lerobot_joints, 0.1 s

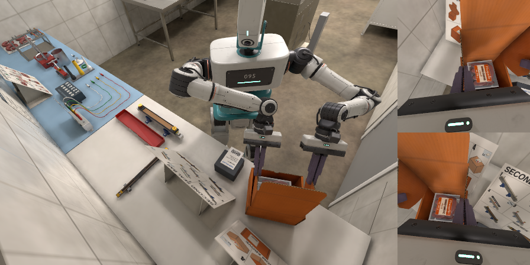R joints 120 7 -111 103 -102 77 112, 521 -7 259, 61 -11 -79, -25 -97 -6, 3. L joints 69 47 -54 114 -121 86 46, 562 180 259, 59 -18 -79, -21 -98 6, 3. Torso joints 387. Base. Camera 832 -162 975, -58 -9 -81, 0 99 -11
{"right_j1.pos": 120.1, "right_j2.pos": 7.1, "right_j3.pos": -110.9, "right_j4.pos": 102.9, "right_j5.pos": -101.8, "right_j6.pos": 76.7, "right_j7.pos": 112.5, "right_grip.pos": 3, "left_j1.pos": 68.8, "left_j2.pos": 47.1, "left_j3.pos": -53.6, "left_j4.pos": 114.2, "left_j5.pos": -121.0, "left_j6.pos": 85.8, "left_j7.pos": 45.6, "left_grip.pos": 3, "t1.pos": 386.9, "forward.pos": 0.0, "left.pos": 0.0, "turn_left.pos": 0.0}

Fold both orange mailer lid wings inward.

{"right_j1.pos": 120.0, "right_j2.pos": 7.1, "right_j3.pos": -110.9, "right_j4.pos": 103.2, "right_j5.pos": -102.0, "right_j6.pos": 76.5, "right_j7.pos": 113.1, "right_grip.pos": 0, "left_j1.pos": 68.5, "left_j2.pos": 47.5, "left_j3.pos": -53.5, "left_j4.pos": 114.5, "left_j5.pos": -120.9, "left_j6.pos": 85.5, "left_j7.pos": 45.8, "left_grip.pos": 0, "t1.pos": 386.8, "forward.pos": 0.0, "left.pos": 0.1, "turn_left.pos": 0.0}
